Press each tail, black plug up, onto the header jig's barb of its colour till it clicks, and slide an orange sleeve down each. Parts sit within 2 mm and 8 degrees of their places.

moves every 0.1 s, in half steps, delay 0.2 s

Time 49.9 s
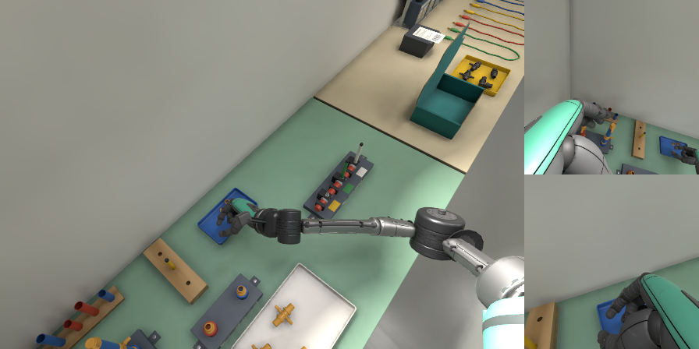C555 R460681329434571476466501594008t515530624i515563626m506544575r490540566l478539560e583659318 L444584231532568566595477478096t515512623i521394624m504394625r487393622l472396602e484619164

R427524456499480502500
R447522467
R470516480
R486508491
R498502499502500501500
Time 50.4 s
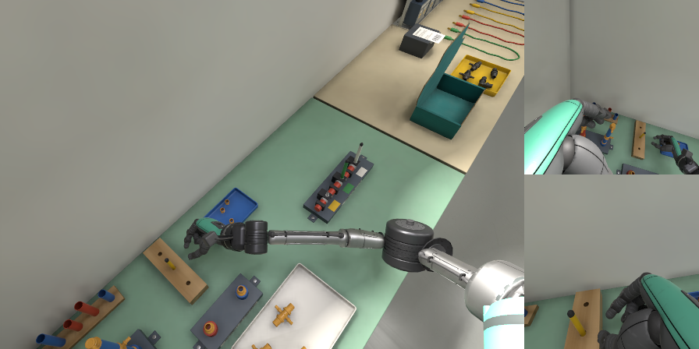C555 R442687317438570465451501587008t515530624i515563626m506544575r490540566l478539560e569661312 L444584231532568566595477478096t515512623i521394624m504394625r487393622l472396602e484619164

hold
hold
R488510493
R476522485
R465528479497500500500
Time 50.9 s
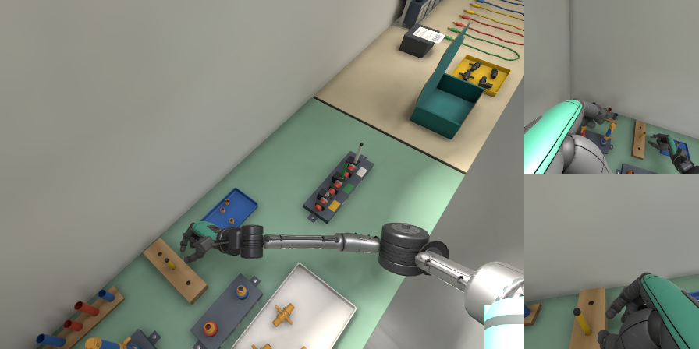C555 R441687317438570466451500587008t515530624i515563626m506544575r490540566l478539560e568661311 L444584231532568566595477478096t515512623i521394624m504394625r487393622l472396602e484619164

R465524479
R471518482
R476510485
R486504491
hold
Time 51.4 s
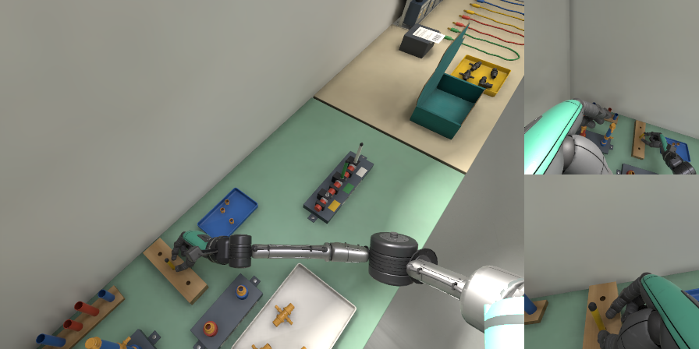C555 R433693312438570465451501587008t515530624i515563626m506544575r490540566l478539560e561662305 L444584231532568566595477478096t515512623i521394624m504394625r487393622l472396602e484619164

hold
Rt500503500i500496500
Rt500505500i501494500
Rt500505500i501493500
Rt500505500i501493500
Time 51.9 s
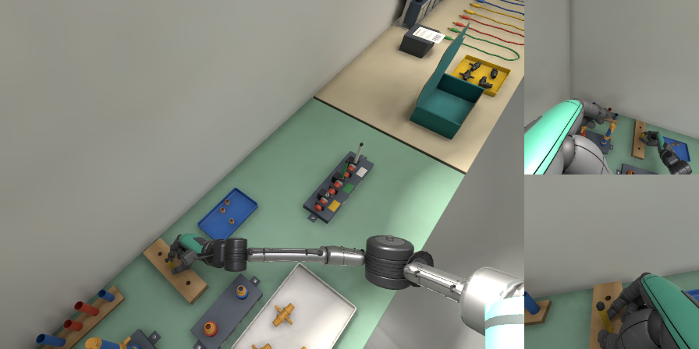C555 R432693312438570465451501587003t515533624i516559626m506544574r490540566l478539560e560662304 L444584231532568566595477478096t515512623i521394624m504394625r487393622l472396602e484619164

Rt500503500
Rt501504499i501494498m500500499r500500499l501500499
Rt501508497i502490496m500500497r500500497l501500498
Rt501511496i502490495l501500497
Rt501513496i502489496m500500497r500500497
